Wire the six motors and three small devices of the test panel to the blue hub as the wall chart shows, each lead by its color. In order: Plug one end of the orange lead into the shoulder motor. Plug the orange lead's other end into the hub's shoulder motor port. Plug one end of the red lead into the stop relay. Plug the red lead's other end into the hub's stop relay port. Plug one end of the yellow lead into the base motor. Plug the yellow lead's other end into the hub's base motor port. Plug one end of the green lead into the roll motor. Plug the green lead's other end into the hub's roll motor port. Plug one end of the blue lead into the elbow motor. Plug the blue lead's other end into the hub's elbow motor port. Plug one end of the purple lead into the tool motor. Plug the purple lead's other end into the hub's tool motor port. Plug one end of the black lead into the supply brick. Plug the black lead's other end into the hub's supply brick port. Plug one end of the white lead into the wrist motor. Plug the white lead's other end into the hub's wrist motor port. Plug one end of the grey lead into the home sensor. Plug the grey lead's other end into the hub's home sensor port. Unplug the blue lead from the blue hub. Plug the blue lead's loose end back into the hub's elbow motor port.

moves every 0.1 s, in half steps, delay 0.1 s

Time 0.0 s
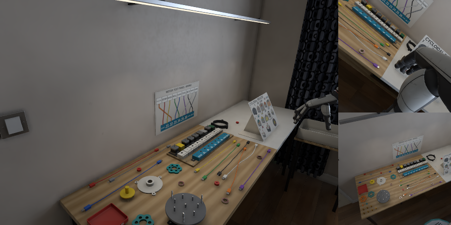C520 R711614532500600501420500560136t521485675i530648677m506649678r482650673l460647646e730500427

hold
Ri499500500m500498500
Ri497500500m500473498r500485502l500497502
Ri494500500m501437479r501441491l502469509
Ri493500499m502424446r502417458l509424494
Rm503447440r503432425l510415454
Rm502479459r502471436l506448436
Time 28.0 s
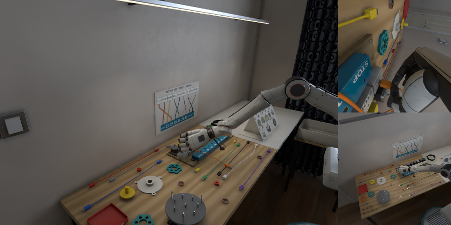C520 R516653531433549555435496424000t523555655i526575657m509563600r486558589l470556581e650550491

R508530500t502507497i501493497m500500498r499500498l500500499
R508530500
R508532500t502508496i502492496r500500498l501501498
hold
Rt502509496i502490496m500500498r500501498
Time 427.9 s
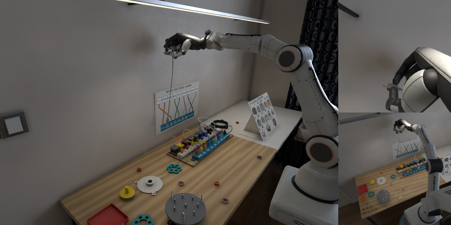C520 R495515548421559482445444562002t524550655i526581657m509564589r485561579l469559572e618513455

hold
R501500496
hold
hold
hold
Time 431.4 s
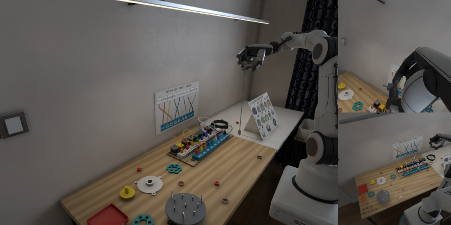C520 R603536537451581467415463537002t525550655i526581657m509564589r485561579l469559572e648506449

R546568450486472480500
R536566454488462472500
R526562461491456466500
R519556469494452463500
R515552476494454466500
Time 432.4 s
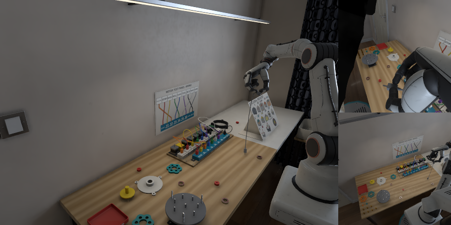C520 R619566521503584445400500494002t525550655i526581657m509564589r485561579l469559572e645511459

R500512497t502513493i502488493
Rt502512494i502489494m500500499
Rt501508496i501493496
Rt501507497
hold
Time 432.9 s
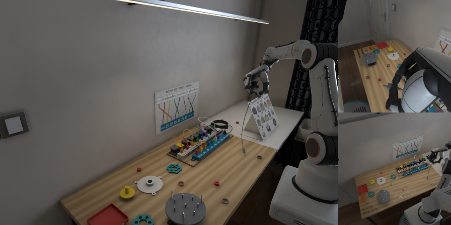C520 R619568521503584445400500494002t525550655i526581657m509564588r485561579l469559572e645511459

hold
hold
hold
R497498497
hold
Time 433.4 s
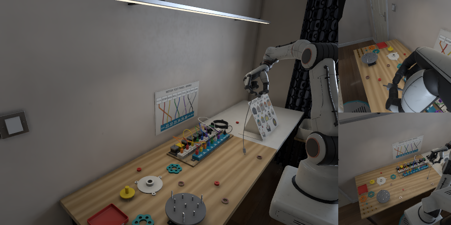C520 R619568521503584446400500494002t525550655i526581657m509564588r485561579l469559572e645511459

hold
hold
hold
hold
hold
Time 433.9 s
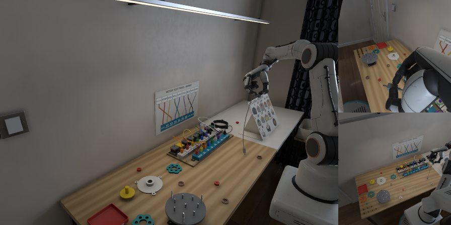C520 R618568521503584446400500494002t525550655i526581657m509564588r485561579l469559572e645511459

R495514514
R488532536497500500500
R481550560494498500500
R476564574494498500500t500509496i501492496m500500501
R472572584t501510495i502491495
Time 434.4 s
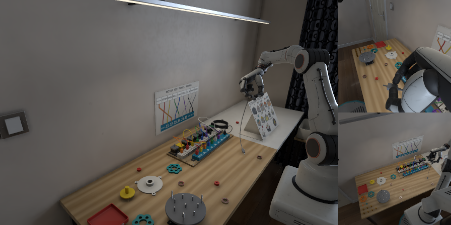C520 R615576530504582443400500493002t525550655i526581657m509564588r485561579l469559572e644517468

R472574587503500500500t501511495i502490495
R470576588509502503500t501513494i502488494
R470570583513504507500t502514493i502487493
R478554563520506514500
R487534543526510522500i503486492
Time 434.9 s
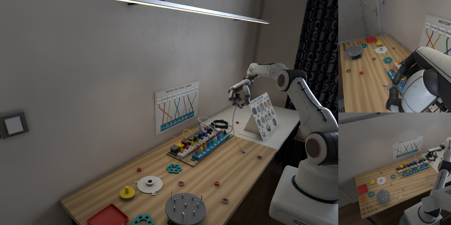C520 R607596554500584446400496495002t524550655i526581658m509564589r485561579l469559572e642541490

R493522533529514525500
R493522533532516525500
R491524533534516522500
R492524531536518518500
R491524533537520516500
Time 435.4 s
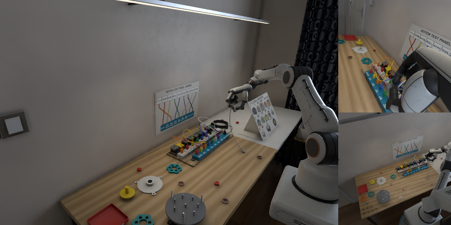C520 R603604565476592469403476503001t524550655i527581657m509564589r485561579l469559572e646537487

R491524533538520512500
R492526531541520506500
R489526531544520504500
R488524530544518498500
R488526530542516494500
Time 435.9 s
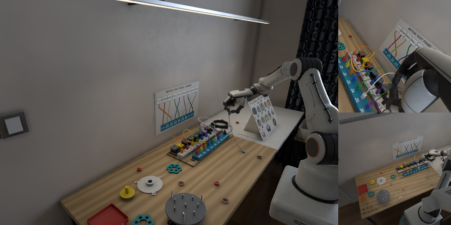C520 R599613576466594507407465510001t524550655i527581657m509564589r485561579l469559572e647527479

R489524528542516491500
R489524528542514488500
R489522526539512485500
R488524524538512484500
R489522523536510482500
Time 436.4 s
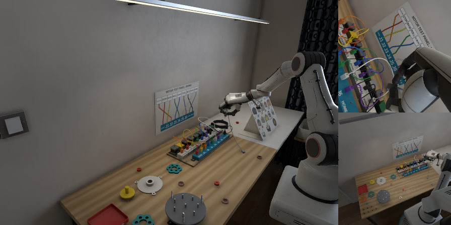C520 R597620587477587543405471510001t524550655i527581657m509564589r485561579l469559572e644520472

R488520521534508480500
R489518520531508480500
R490518519529506481500
R490516519528504483500
R492518520527504481500
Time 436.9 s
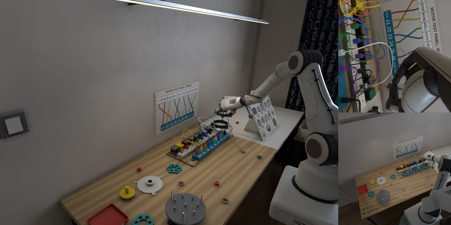C520 R594625595495574567402484510001t524550655i527581657m509564589r485561579l469559572e639518470

R492526528522502480500
R495538540520502483500
R501556562514502488500
R507570573
R510570565
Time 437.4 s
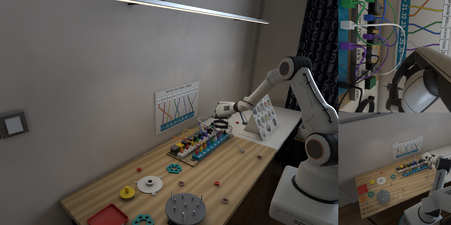C520 R594636608506562578401496511001t524550655i527581657m509564589r485561579l469559572e635525477

R506562542
R505544521
R502530510
R501512504
Rt502513494i502487493
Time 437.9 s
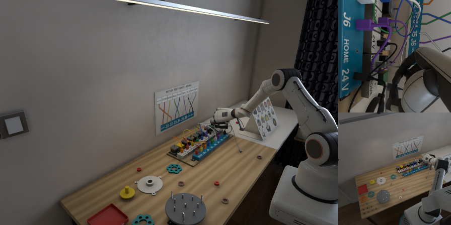C520 R595650618506562578401496511001t524550655i527581658m509564589r485561579l469559572e634540489

Rt502515493i502486492
hold
hold
R500498497
Rt502513494i502487493
R499502496507498501500t501508497i501492496m500500498r500501499l500501500
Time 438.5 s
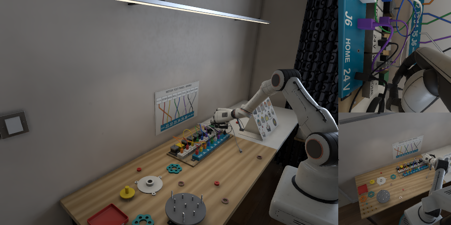C520 R595650618506562578401496511001t524550655i526581658m509564589r485561579l469559572e634541489

R500510494516498507500t501507497m500500499
R500520494519500510500t501508497
R501522496519500507500t501510496i501490495l501499501
R503520497513500504500t501511495i502489494m500500501r500499500
R503514497t502512494i503488493
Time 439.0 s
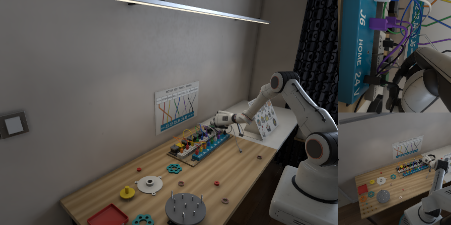C520 R594653617502553585401490509002t524550655i526581658m509564588r485562579l468560572e635544491

R503510497t502514494i503486493
R501510496t502515493i503485492
hold
R501508493
hold
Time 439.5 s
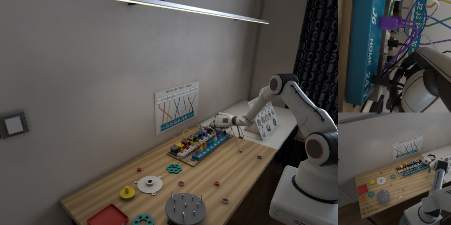C520 R594655618502551586401488509001t524550655i527581658m509564589r486561579l468559572e635546493

hold
R501508496
hold
hold
hold
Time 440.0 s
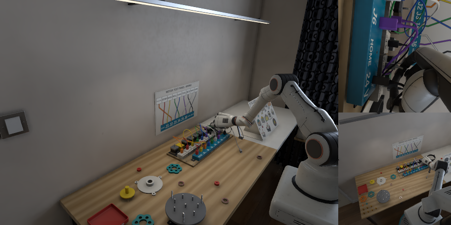C520 R594655618502551586401489509001t523551655i527581658m509564589r486561579l468559572e635546493

R501502496
R501494496
R501484496
R501474496
R501480496
hold
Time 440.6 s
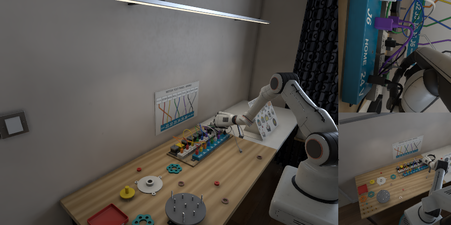C520 R594653618502551586401489509001t523550655i528581658m509564589r486561579l468559572e635544492

R501496499t502511495i500489494
Rt502507497i500492496m500500499r500501500l501500500
hold
hold
Rm500500501
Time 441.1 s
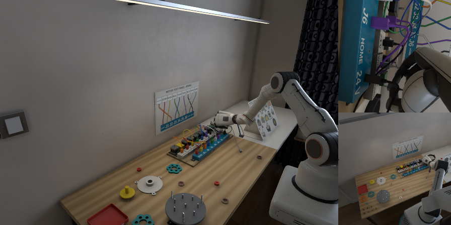C520 R595652617502551586401489509001t524550655i526581658m509564588r486561579l469559572e635544491

R500494497
hold
hold
hold
R501502499496500496500
R501506499493500493500
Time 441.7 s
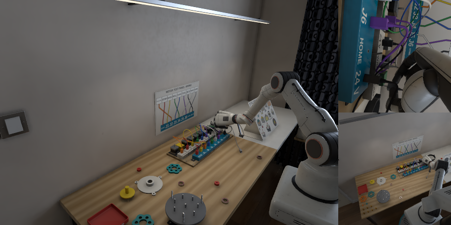C520 R594652617502551586401489509001t524550655i526581658m509564589r486562579l469559572e635544491

R501508499493500493500t501508496i501491495
R500510497493500496500i501492496
R500510497
R500508497499500499500
R500508497i501491495
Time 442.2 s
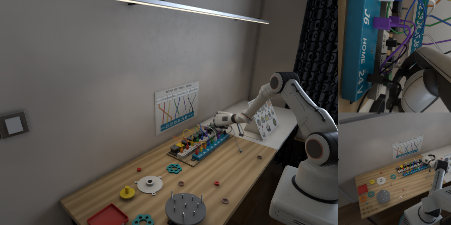C520 R595655618504556583401494510001t524550655i526581658m509564589r486562579l469559572e634544491

R500506497t501510496i501490495
R501506496t502511495i502489494
Rt502513494i503487493
Rt502514493i503486492
R500502497t502515493i503485492
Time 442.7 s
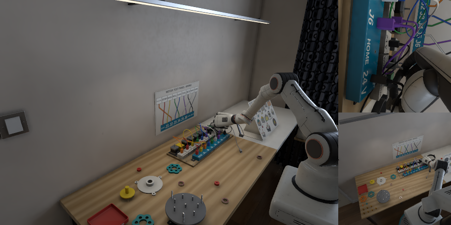C520 R595656618505556583401494509001t524550655i526581658m509564589r486562579l469559572e634545492

hold
hold
R501504496t502515493
hold
R503506494
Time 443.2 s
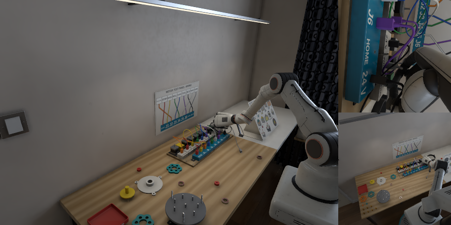C520 R595656618504556583401494509001t524550655i527581658m509564589r486562579l469559572e634545492

hold
R501506496
R501508496
hold
R501508496
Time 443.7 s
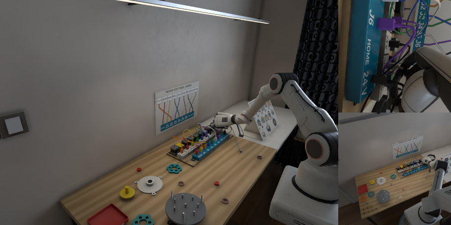C520 R595656618504556583401494509001t524550655i527581658m509564589r486562579l469559572e634545492

hold
hold
hold
R503508494
hold
R503508494
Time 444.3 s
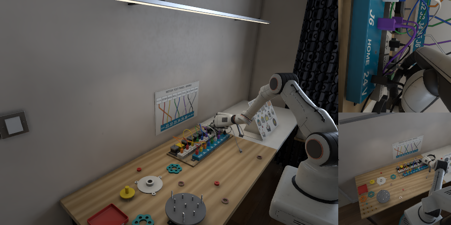C520 R594656618504556583401494509001t524550655i527581658m509564589r486562579l469559572e634545492

R504510496
hold
hold
hold
hold
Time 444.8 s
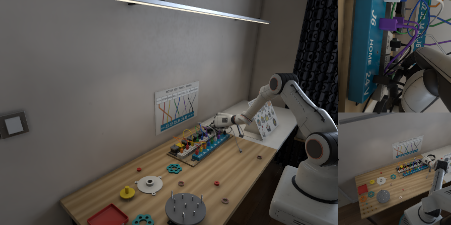C520 R595657617504556583401494509001t524550655i527581658m509564589r486562579l469559572e634546492

R501500496
R501496496t502511494i501489493m500499503r500499502l501499502
R501494496t501504497i500498496m500497510r500498506l501497507
R501492496t501499499i499504498m500500511r500495510l501498508
R501484499t500498499i499504499m500497508r500497510l501498509
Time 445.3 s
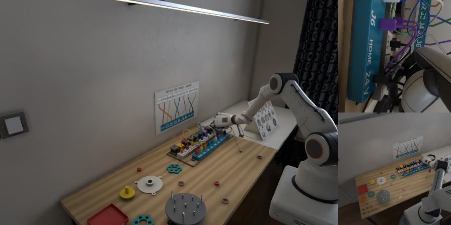C520 R595657617505557582401494510000t524550655i526581657m509562593r486560582l469558575e634545492

R501478501501500499500i499504500m500498506
R502478507501502496500m500499505r500500503
R502478510i500500501m500501503r500500502l500500502
R500486506i500499500
R501492501i500499500m499501501
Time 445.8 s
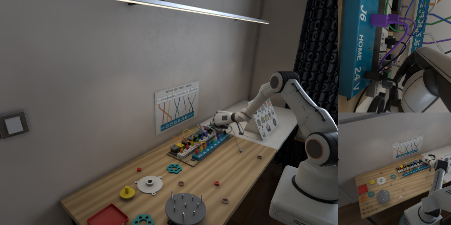C520 R595653619506556583401496510004t524548654i525586657m509561605r486557593l470556584e634543491

hold
hold
Rt500502500i500497500
Rt500505500i500495500
hold
Ri501495500
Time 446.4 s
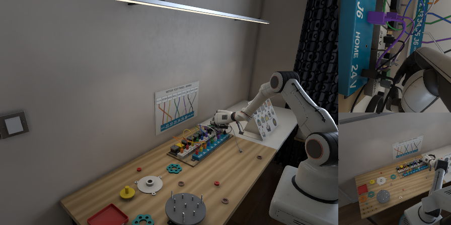C520 R595652619506556583401496510000t524551654i525583657m509561605r486557593l469556585e634543491

Rt501502501i501494500
Rt500503500
Rt500503500i501494499
Rt500504500i501494499
Rt500500499i500499499
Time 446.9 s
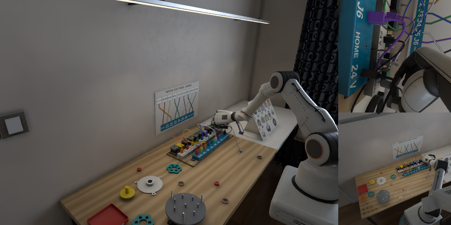C520 R595652619506556583401496510000t524554655i527577657m509561605r486557593l469556585e634543491

Rt500504497i500495497m500500498r500500499l501500498
Rt500505497m500500497r500500497l501500497
R500502497m500500496
R499506499m500500496r500501497l500501497
R499510499r500501497l500501497
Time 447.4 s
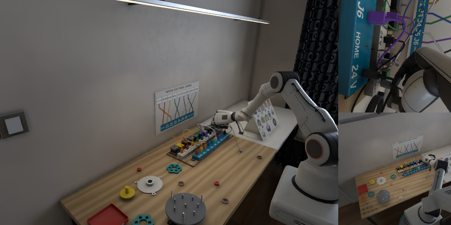C520 R595653619506556583401496510000t524555654i526576657m509562602r486557591l470556582e634543491

R500512497m500500498
R501514496
R501518496499500499500
R503522494
R503524494l500500501
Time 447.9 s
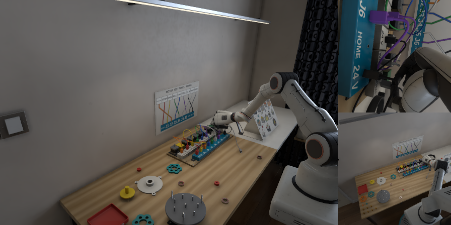C520 R595653620506555583401496510000t524555654i526576656m509562599r486558588l470557580e634544491

R503526494m500500501r500500501
R503524494t501504499
hold
hold
R503516494t501503499i500497499
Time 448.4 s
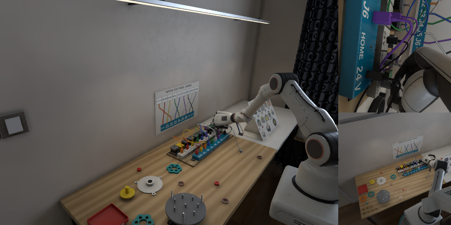C520 R595654620506555583401496510000t524555654i526576656m509562600r486558589l469557580e634545492

R504508493t501496500i500504500m500500502r500500502l501499502
R503504491t501490500i499511500m500500503r500500503l501499504
R501500487t500487501i498513500m500500503
R498488473t500490501i498512501m500500503r500500503
R496470458t500496500
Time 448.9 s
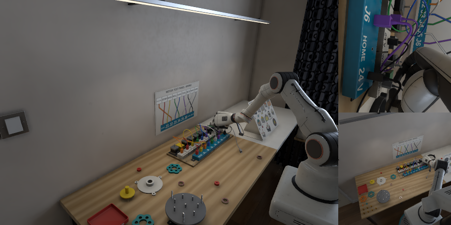C520 R595655618507556582401497510009t524545655i525588656m509562603r486558592l470556584e634544491

R496452438497498503500i500501500
R495446428492498506500
R496450441485498510500
R496462458479496513500
R501472470476494513500
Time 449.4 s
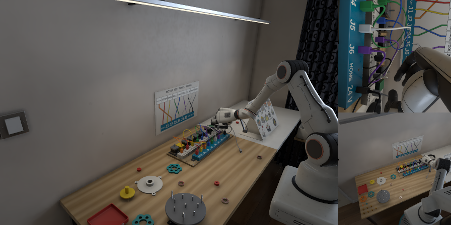C520 R594644602502562578401492509013t524543654i525591657m509562605r486557594l470556584e635530481

R502472472475494515500
R505474472473494513500
R508480472472494512500
R515488470470494510500
R523494467468494510500
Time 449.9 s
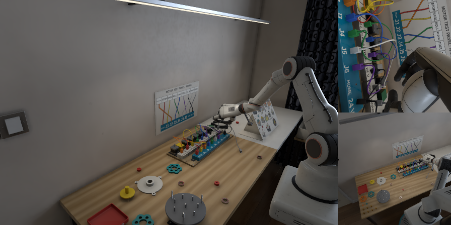C520 R594639594490578562402482506013t524543654i525591657m509562605r486557594l470556584e639525478

R530498463465494510500
R535502461463494509500
R535504461462492508500
R535504458459492505500
R537506456456494502500
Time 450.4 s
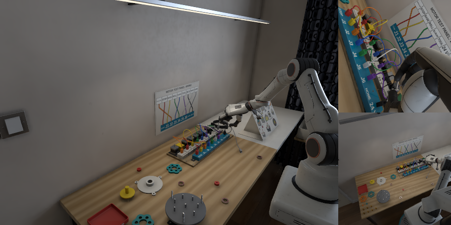C520 R600639584480591537403476507013t524543654i525591657m509562605r486557594l470556584e645527479

R537506456455494501500
R539514454452492498500
R537522456450492494500
R535528456452492490500
R535534456450492485500
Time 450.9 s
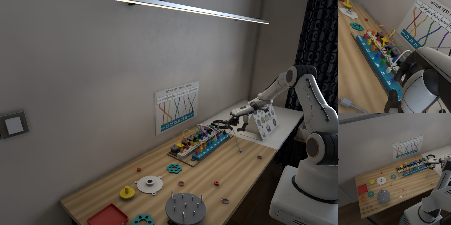C520 R611644569481598491402481510013t524543654i525591657m509562605r486557594l470556584e649536486

R535540456450494480500
R530544457454494478500
R519554463470496485500
R509562470486498492500
R501550479
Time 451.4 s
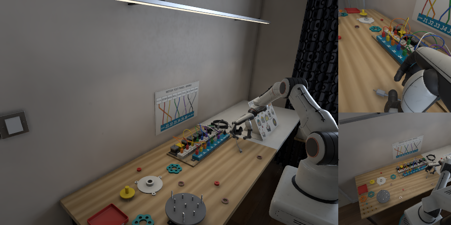C520 R619656556495590456400499508013t524543654i525591657m509562605r486557594l470556584e649552495

R500532486
R500514494
hold
hold
R500498497
hold
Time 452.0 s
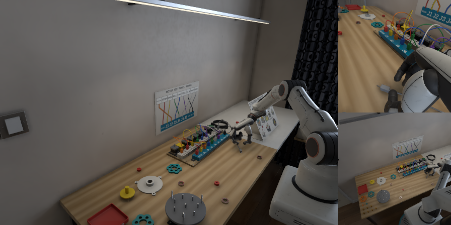C520 R619663554496589455400500508013t524543654i525591657m509562605r486557594l470556584e649555497

hold
hold
R500500497
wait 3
R497502489
R494506480503500500500
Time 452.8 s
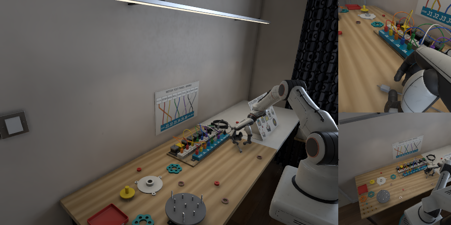C520 R619663554496589455400500508013t524543654i525591657m509562605r486557594l470556584e649555497

R494512477
R497516480
R497522486
R498524493
R499520496
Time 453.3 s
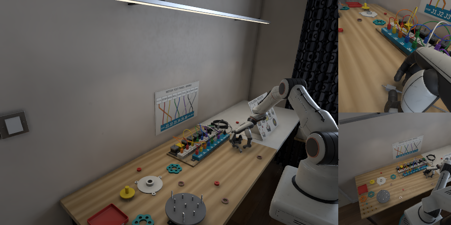C520 R618668550496590456400500508013t524543654i525591657m509562605r486557594l470556584e648553496

R500512497
R500504497
hold
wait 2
Rt500506500i500495500
hold
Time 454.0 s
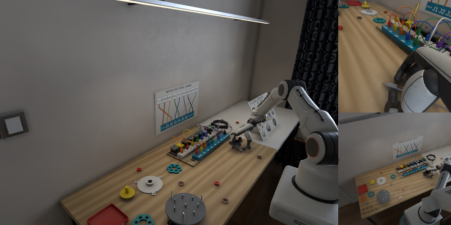C520 R617671549496590456400500508013t524543654i525591657m509562605r486557594l470556584e648554497

Ri501495500
Ri501495500
Rt500501500i501495500
Rt500502500i500495500
Rt500503500i500495500
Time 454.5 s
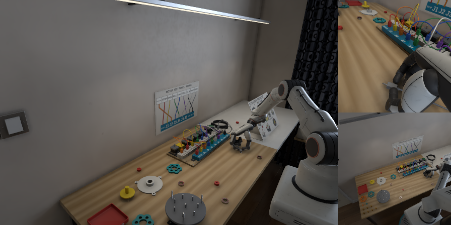C520 R617671549496590456400500508003t524549654i526583657m509562605r486557594l470556584e648554497

Rt500504500i500494500
Rt500501499i500497498
Rt501506496i502493495m500500497r500500497l500500497
Rt501511494i502489493m500500495r500500496l501500496
Rt501513494i502489493r500500496
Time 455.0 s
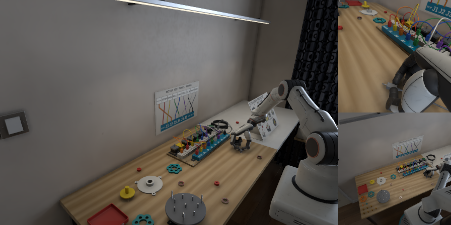C520 R617671549496590456400500508000t524550655i526580657m509562605r486557594l470556584e648554497

R501492499i502488494m500500495r500500496l501501496
R501484499t502513495m500500496r499500496
R499474499m500500496r499500496l500501497
R499468499t502513494m500500496r500501496l500501497
R499470499i503487493m500500496r500501496l500501497
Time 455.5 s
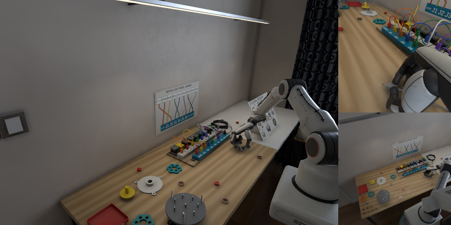C520 R618668549496590456400500508000t524551654i526579657m509562596r486557586l470557578e648553496

Rm500500496r500501496l500501497
R501496499500498500500m500501496r500501497l500501497
hold
R500498497m500502498r499502498l500501498
hold
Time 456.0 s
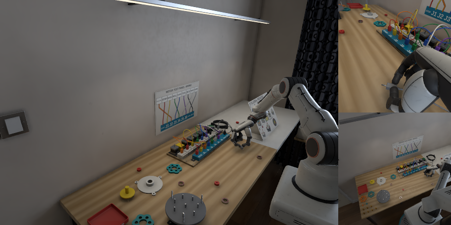C520 R618665550497590456400500507000t524551654i527579657m510563590r486559581l469559573e648551495

R500492500506502503500
R501480501511506508500
R501466501521510512500
R501456504531512516500
R501446504540516519500
